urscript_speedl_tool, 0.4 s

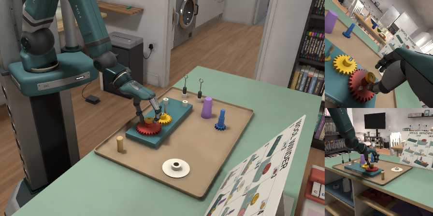R -21 555 854, 25 96 -16, 82 -29 -49, 45, tips 15 13 125, 22 73 125, 4 73 125. Camera 640, 2 52 86, 100 -4 0

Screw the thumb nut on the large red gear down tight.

speedl(in_tool([0.005, -0.016, 0.003, 0.20, -0.17, -0.28]), a=5)
rq_move(149)
set_thumb([-0.014, 0.038, -0.003])
set_index([0.000, 0.000, 0.000])
set_middle([0.000, 0.000, 0.000])
